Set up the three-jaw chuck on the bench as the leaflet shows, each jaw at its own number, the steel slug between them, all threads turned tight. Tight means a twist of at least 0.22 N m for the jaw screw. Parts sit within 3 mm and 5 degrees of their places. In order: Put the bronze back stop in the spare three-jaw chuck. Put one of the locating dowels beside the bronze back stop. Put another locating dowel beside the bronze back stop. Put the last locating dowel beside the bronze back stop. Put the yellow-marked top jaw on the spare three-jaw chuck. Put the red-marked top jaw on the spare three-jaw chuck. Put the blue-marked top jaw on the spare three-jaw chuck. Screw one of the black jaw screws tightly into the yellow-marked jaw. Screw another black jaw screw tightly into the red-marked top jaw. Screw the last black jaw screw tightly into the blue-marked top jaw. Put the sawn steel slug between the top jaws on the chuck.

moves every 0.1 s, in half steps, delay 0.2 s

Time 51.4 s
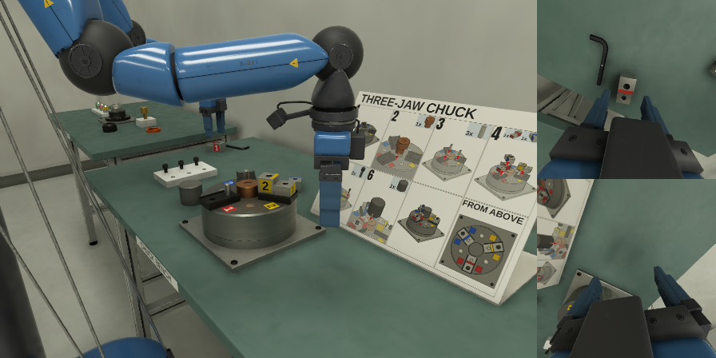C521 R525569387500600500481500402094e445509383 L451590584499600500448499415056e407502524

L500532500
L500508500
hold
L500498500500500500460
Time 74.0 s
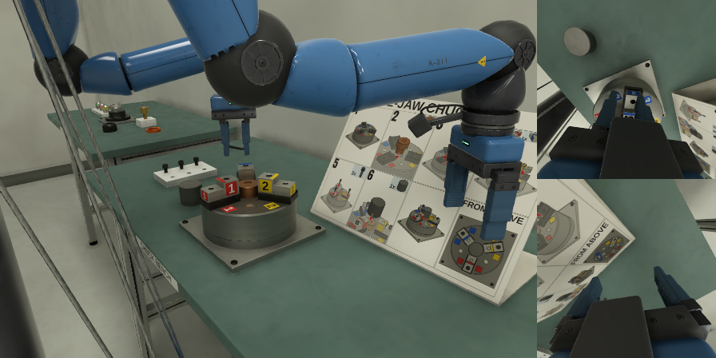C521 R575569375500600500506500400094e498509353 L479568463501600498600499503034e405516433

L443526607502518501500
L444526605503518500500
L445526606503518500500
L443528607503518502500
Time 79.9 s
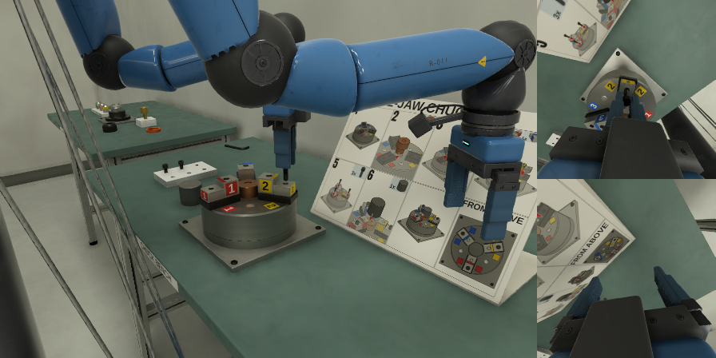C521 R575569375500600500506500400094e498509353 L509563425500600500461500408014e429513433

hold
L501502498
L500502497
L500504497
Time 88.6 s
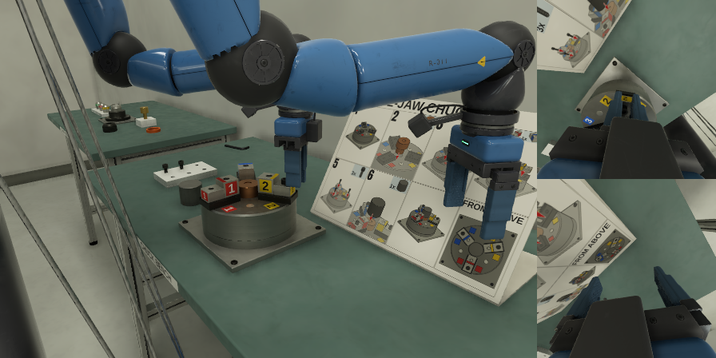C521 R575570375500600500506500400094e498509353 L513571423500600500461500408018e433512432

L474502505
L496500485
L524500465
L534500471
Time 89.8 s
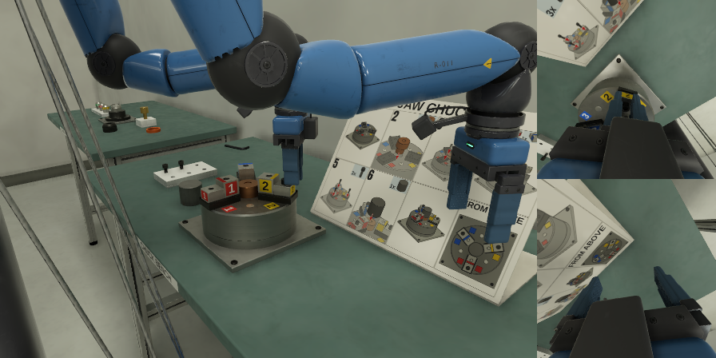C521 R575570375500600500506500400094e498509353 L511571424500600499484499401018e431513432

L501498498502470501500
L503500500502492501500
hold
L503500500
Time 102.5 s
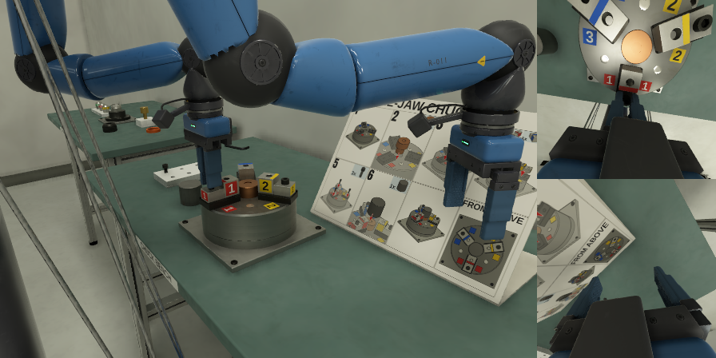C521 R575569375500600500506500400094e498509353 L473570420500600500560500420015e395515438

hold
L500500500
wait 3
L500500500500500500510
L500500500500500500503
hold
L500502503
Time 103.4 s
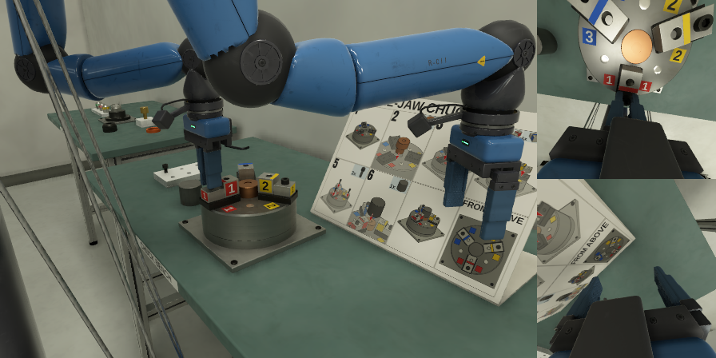C521 R575569375500600500506500400094e498509353 L473570420500600500560500420015e395515438

L499506504
L478504499
L457500490
L466500485500500503500
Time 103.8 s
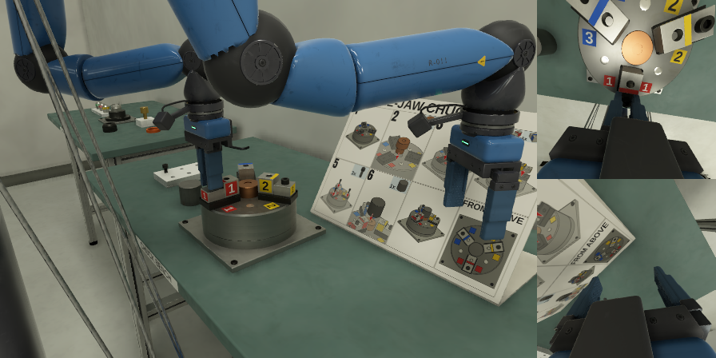C521 R575569375500600500506500400094e498509353 L472571420501600500560499420019e393514438

L491500486
L524500495
L544500508
L534500515
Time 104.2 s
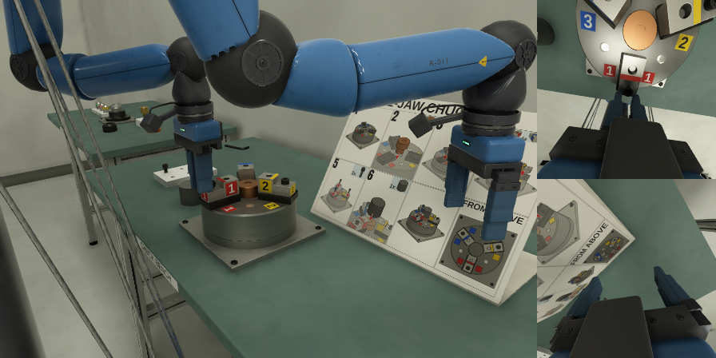C521 R574569375500600500506500400094e498509353 L470571417499600500560500420019e394514439

L509498514
L479498504
L456500492
L464500485
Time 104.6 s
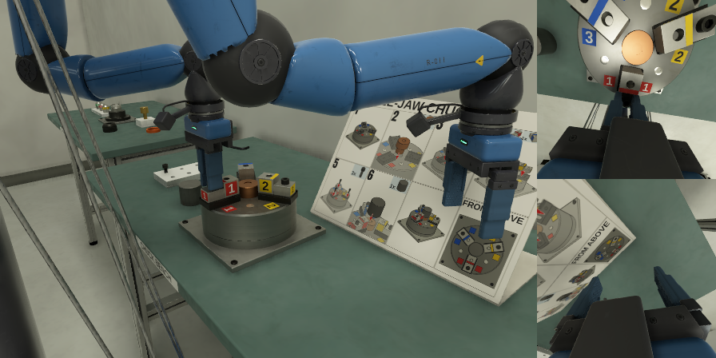C521 R575570375500600500506500400094e498509353 L472571420500600499560500420019e394515438

L489500484
L524500495
L545500506
L534500515
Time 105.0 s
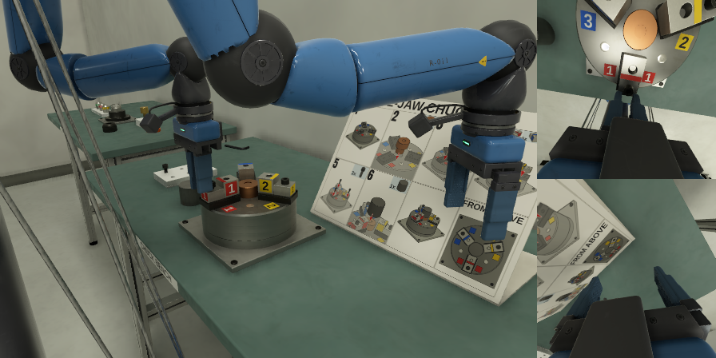C521 R574569375501600500506500400094e498509353 L470571417500600500560500420019e394515439

L511498516
L479498504
L454500491
L464500485
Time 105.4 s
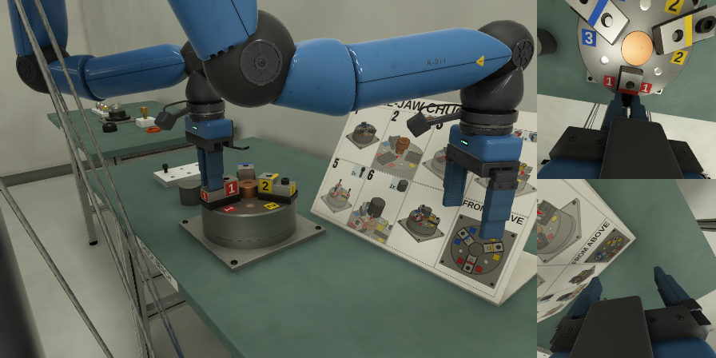C521 R575570375500600500506500400094e498509353 L472571420500600500560500420018e394515438

L489500484
L524500495
L547500508
L535500516
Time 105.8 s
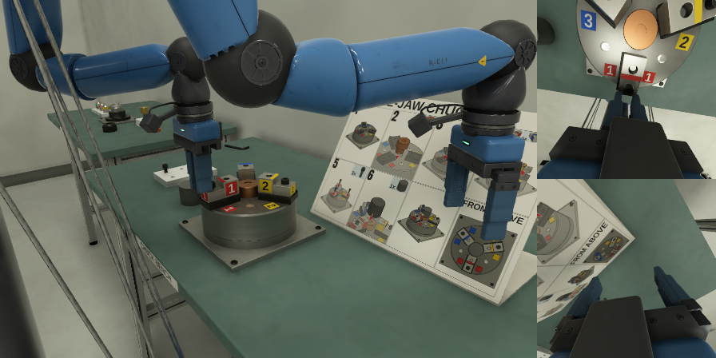C521 R574569375501600500506500400094e498509353 L470571417499600500560500420018e394515439

L509498514
L478498503
L453500492
L465500484
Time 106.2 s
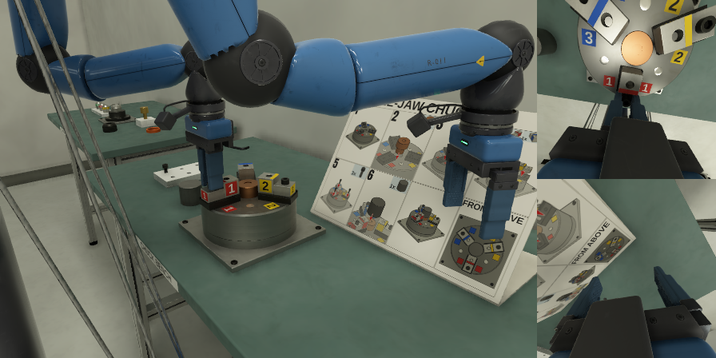C521 R575570375500600500506500400094e498509353 L472571420500600500560500420019e394515438

L489500484
L524500495
L547500508
L535500516
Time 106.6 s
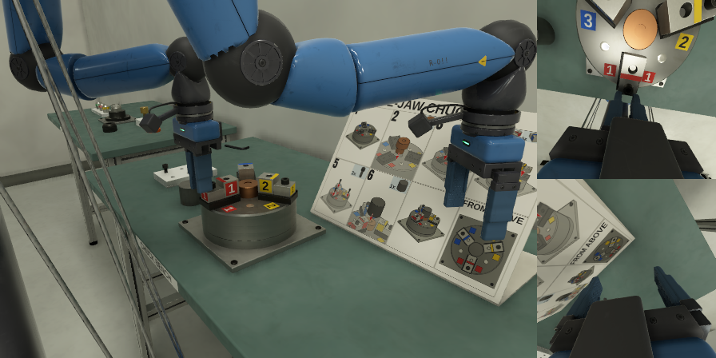C521 R574569375501600500506500400094e498509353 L470571417499600500560500420019e394515439

L511498516
L478498503
L453500492
L464500485
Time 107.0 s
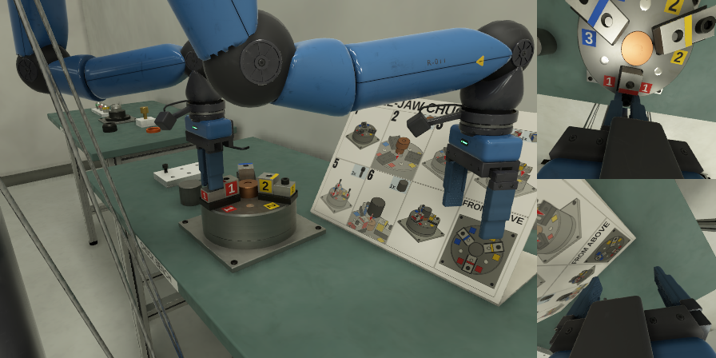C521 R575570375500600500506500400094e498509353 L472571420500600500560500420019e394515438

L489500484
L524500495
L547500508
L535500516
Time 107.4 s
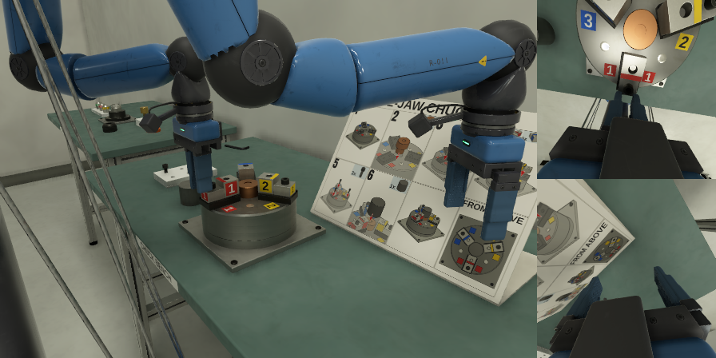C521 R574569375501600500506500400094e498509353 L470571417500600500560500420019e394515439

L509500514
L478498503
L454498491
L464500485
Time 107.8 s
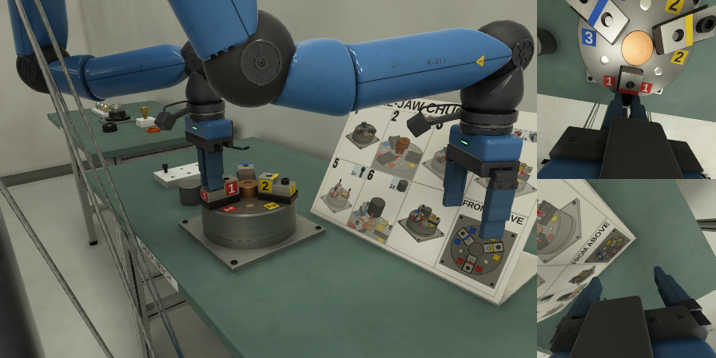C521 R575570375500600500506500400094e498509353 L472571420500600500560500420019e394515438

L491500486
L524500495
L545500506
L534500515
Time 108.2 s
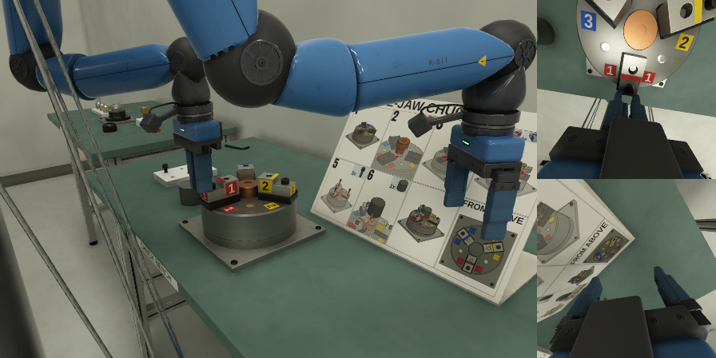C521 R574569375501600500506500400094e498509353 L470571417500600500560500420019e394515439

L511498516
L479498504
L454500491
L464500485
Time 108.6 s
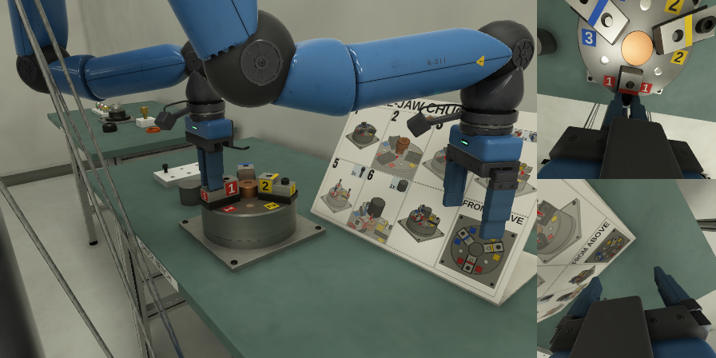C521 R575570375500600500506500400094e498509353 L472571420500600500560500420018e394515438

L488500483
L522500491
L545500506
L536500519
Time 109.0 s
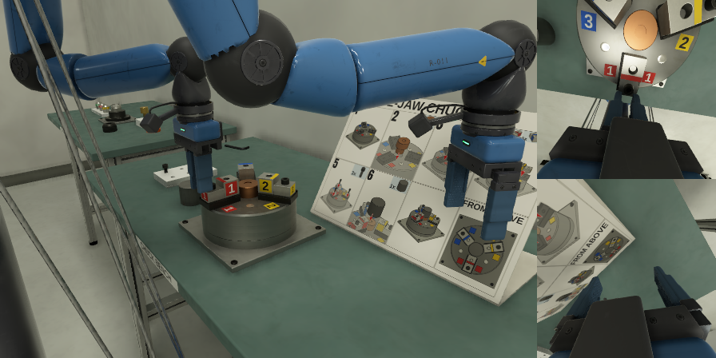C521 R574569375501600500506500400094e498509353 L470571417499600500560500420018e394515439

L522500527
L502500521
L468504503
L471502488
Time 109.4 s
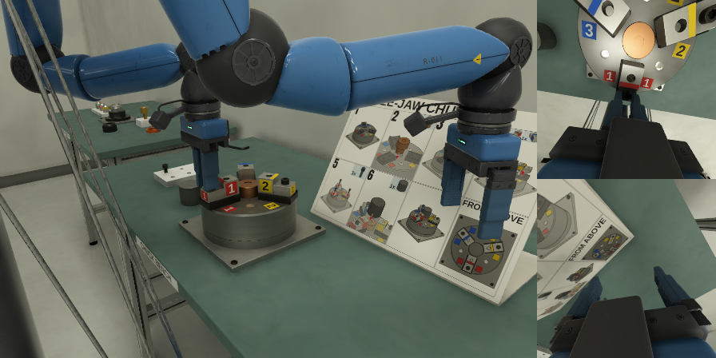C521 R574569375500600500506500400094e498509352 L471571419499600499560500420018e394515438

L486502482
L513500490
L538498503500498500500
L531496508501482498500
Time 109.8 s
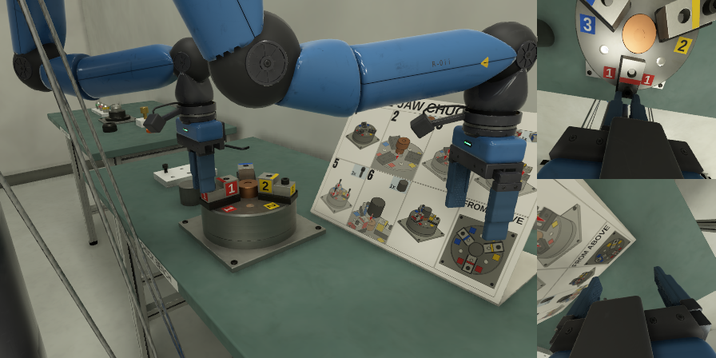C521 R575569376500600500506500400094e498509353 L470571417499600500560500420018e394515439

L514494511501464496500
L505496504498438499500
L503500500500418500482
L500498497501440498500
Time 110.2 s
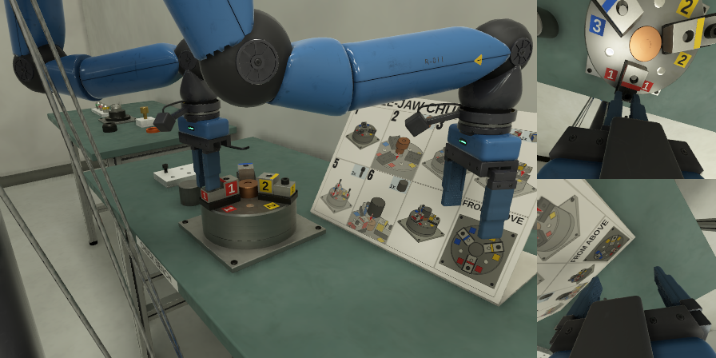C521 R575570375500600500506500400094e498509353 L472571419499600500581500441018e394515438

hold
hold
L501498498499500502500
hold
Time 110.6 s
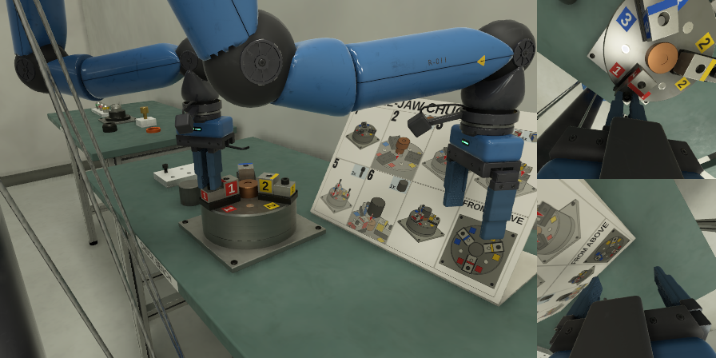C521 R574569375500600500506500400094e498509353 L472571419501600501593500464014e395515438

hold
hold
hold
L498498499500544500500
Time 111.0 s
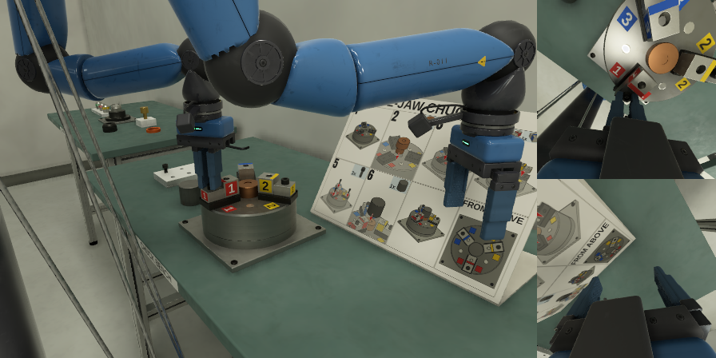C521 R575569375500600500506500400094e498509353 L472571419499600500594500465014e395515438

L496498499500580500500
L497498500500558500500
hold
L500498500500504500500
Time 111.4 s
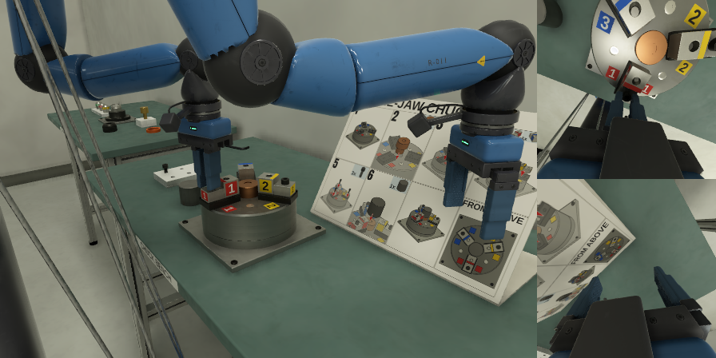C521 R575569375500600500506500400094e498509353 L472571419500600500574500433015e394515438

hold
L500498500500502500510
L500498500500502500503
hold
hold
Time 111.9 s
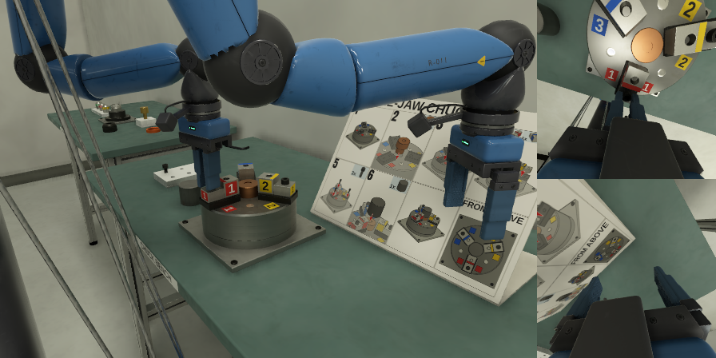C521 R575569375500600500506500400094e498509353 L472571419499600500573500432017e394515438

hold
hold
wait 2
L499478504500498500500
L498460516500492500516
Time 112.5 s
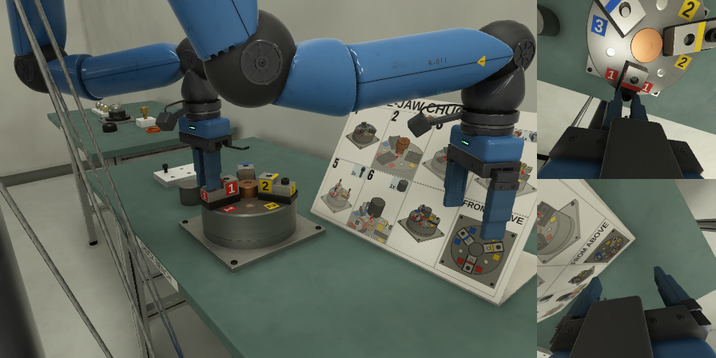C521 R575569375500600500506500400094e498509353 L472571419500600500573500432018e394515438

L495476544500480500500
L490502573500468500500
L484516598500458500500
L479520612500450500500
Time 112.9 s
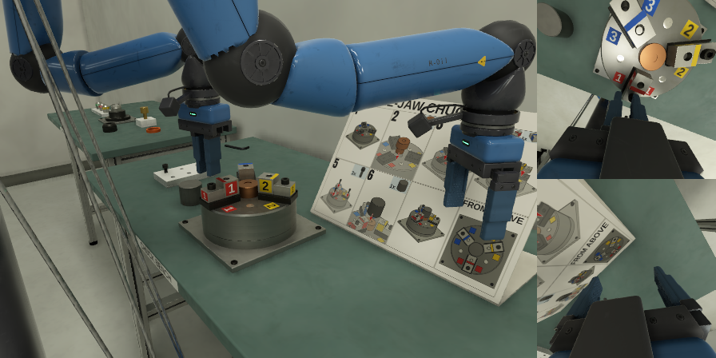C521 R575569375500600500506500400094e498509353 L471566428500600500582500443023e392514436

L474522615503448500500
L467524615503448500500
L462522614502448501500
L456522612502448501500
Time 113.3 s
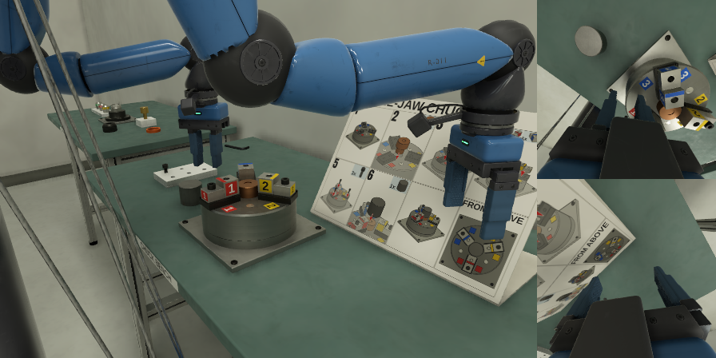C521 R575569375500600500506500400094e498509353 L466570450500600499596500474034e389514430

L452522611503448500500
L445524606503448502500
L439522604503446502500
L435522604502446501500
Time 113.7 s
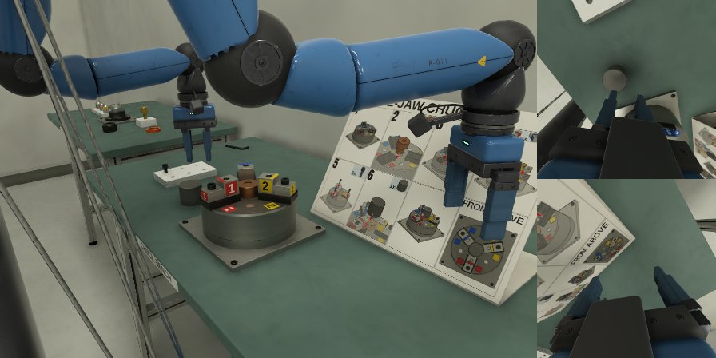C521 R575569375500600500506500400094e498509353 L454576478500600499598500519034e396514423

L429522599502448501500
L426522595503448502500
L423522590503448502500
L422520584502450501500
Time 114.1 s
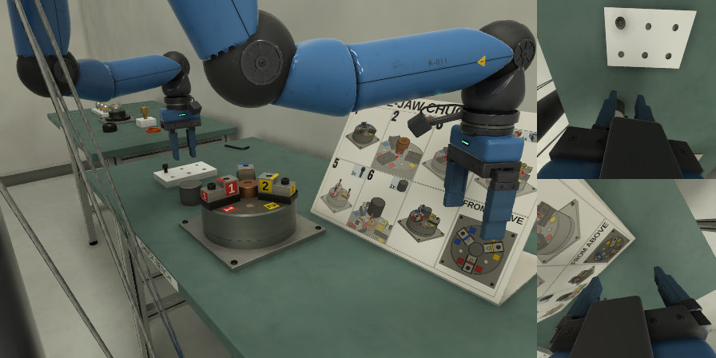C521 R575569375500600500506500400094e498509353 L441580497501600499585500552034e403515426

L431516568502458501500
L446512549502468501500
L471508526502484501500
L491502508
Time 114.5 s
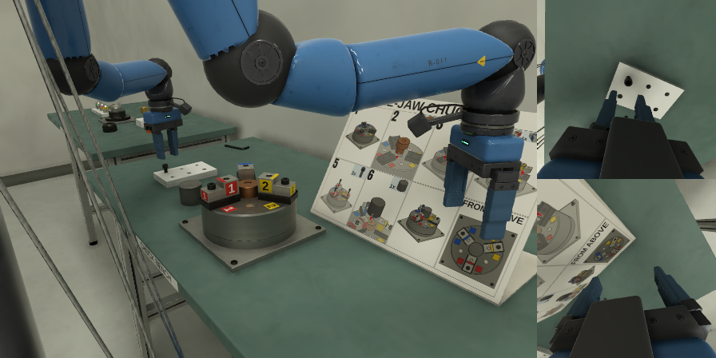C521 R575569375500600500506500400094e498509353 L424585515501600499561500580034e409516437

hold
hold
hold
hold
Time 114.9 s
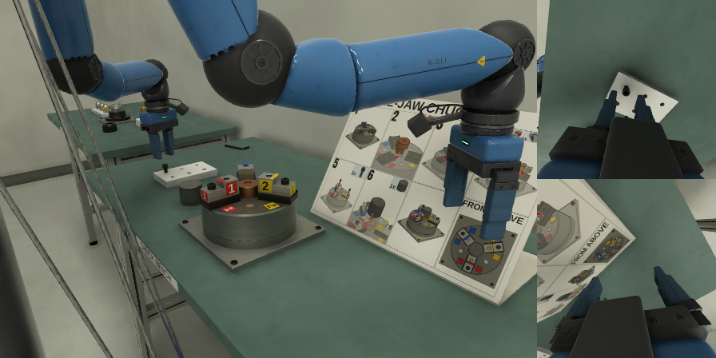C521 R575569375500600500506500400094e498509353 L423585516500600500559500581034e409516438

L500516500
L500532500
L500536500
L500532500
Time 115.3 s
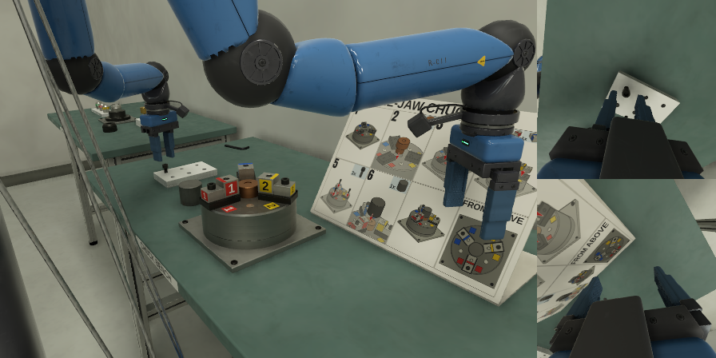C521 R575569375500600500506500400094e498509353 L423588516500600500559500581034e409516438

L498518499
L498504499
hold
L500500500500500500466
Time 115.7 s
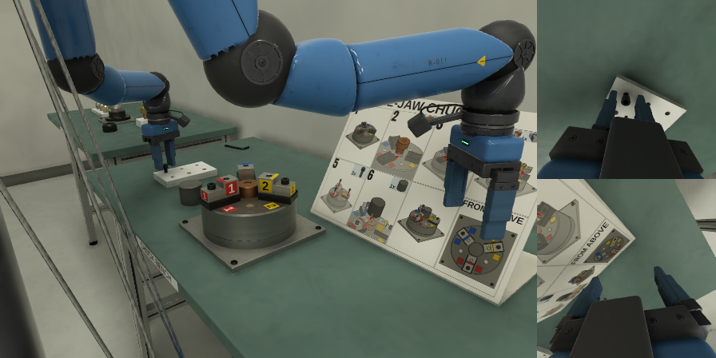C521 R575569375500600500506500400094e498509353 L423593516500600500559500581034e409516439

hold
hold
hold
hold
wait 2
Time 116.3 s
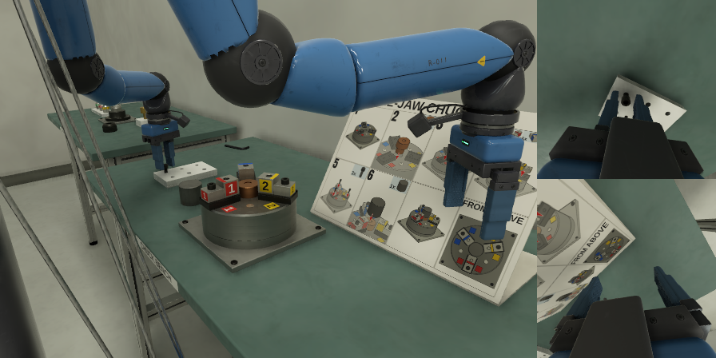C521 R575569375500600500506500400094e498509353 L423593516500600500559500581016e409516439

hold
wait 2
L501468498
L504438495
L519430482500506500500
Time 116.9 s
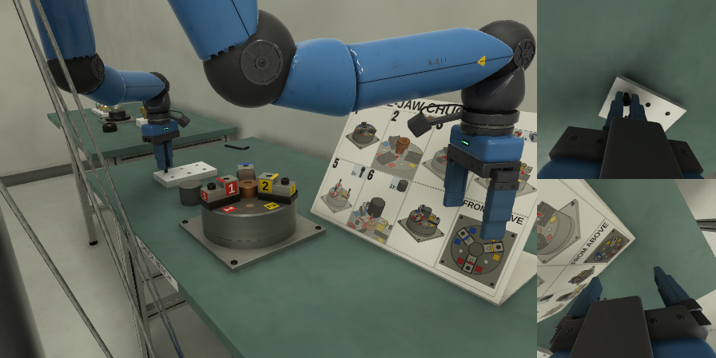C521 R575569375500600500506500400094e498509353 L423590516500600500559500581015e409516438

L539436462499514502500
L560452440499522502500
L576468425498528499500
L584476418498532499500
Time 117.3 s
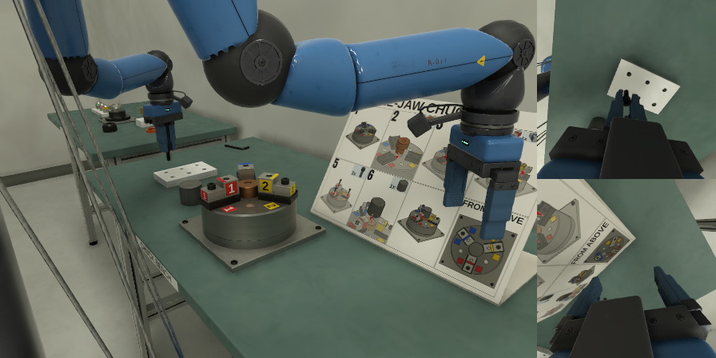C521 R575569375500600500506500400094e498509353 L431577508499600500567500574015e407516431

L584476418498532499500
L582476417498530499500
L582476417498530499500
L584476418498532499500
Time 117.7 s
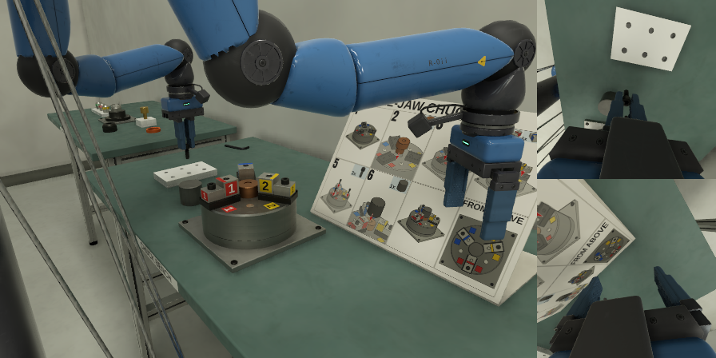C521 R575569375500600500506500400094e498509353 L450571490499600500583501556015e402515426

L585476416498532499500
L585476416498530499500
L584476418498530499500
L583480420497530498500
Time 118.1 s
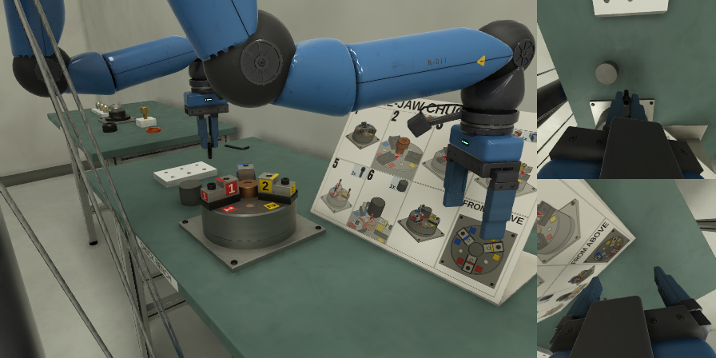C521 R575569375500600500506500400094e498509353 L468566471499600501594501535015e400515430

L578484423498528499500
L560494440498522499500
L540504460498516499500
L520506480
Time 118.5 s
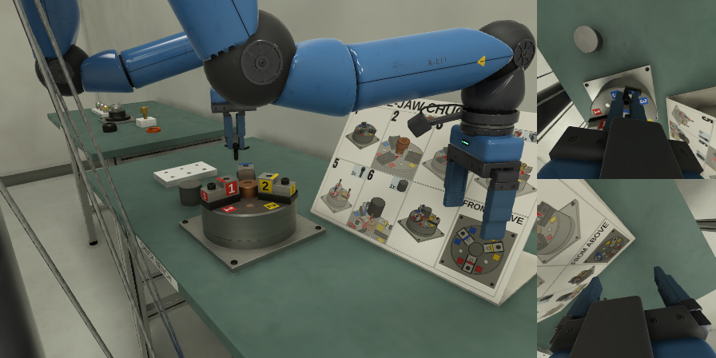C521 R575569375500600500506500400094e498509353 L484563456499600501599500515015e408516435

hold
L500500500
hold
hold
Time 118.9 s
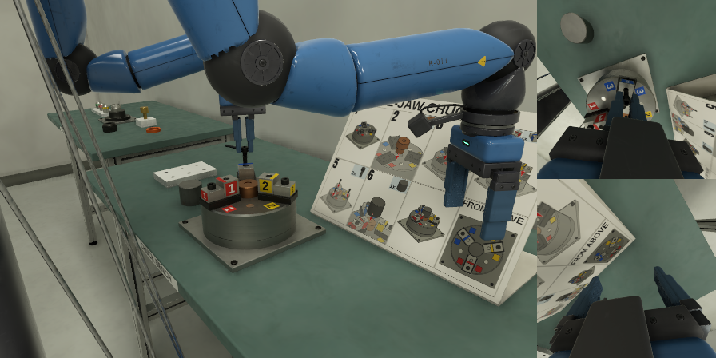C521 R575569375500600500506500400094e498509353 L487564453500600500599500512015e410516435

hold
L500502500
L499504502
L499504502
L498504499
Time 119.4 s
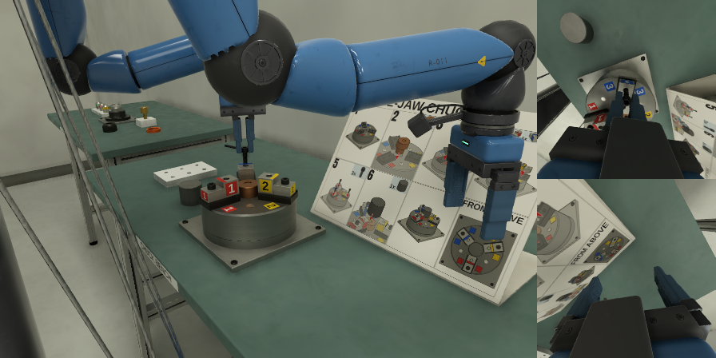C521 R575569375500600500506500400094e498509353 L487564453500600500599500512015e410516435

L498504499
L500504500
hold
L500502500
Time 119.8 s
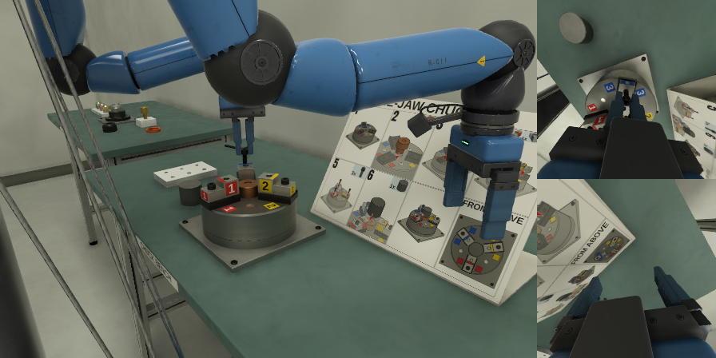C521 R575569375500600500506500400094e498509353 L487565453500600500599500512015e409516435

L500504500
L500506500
L500508500
L500510500
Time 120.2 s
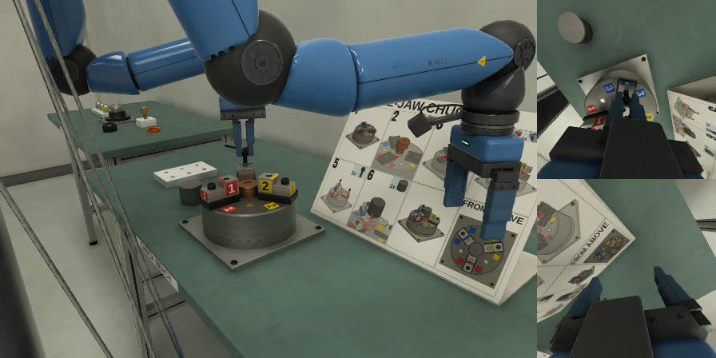C521 R575569375500600500506500400094e498509353 L487566453500600500599500512015e409516435

L498510499
L498510499
L500510500
L500510500
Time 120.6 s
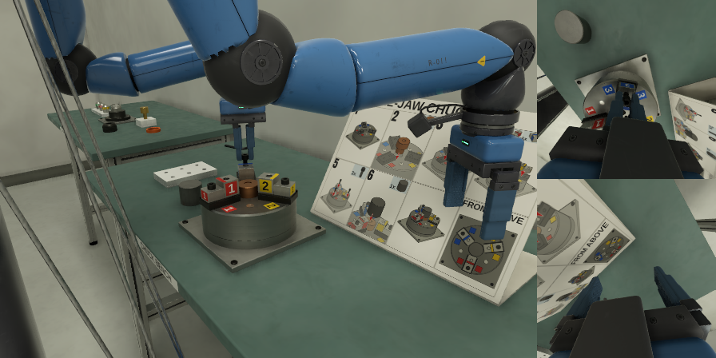C521 R575569375500600500506500400094e498509353 L487569453500600500599500512015e409516435

L500510500
L500510500
hold
L500500500
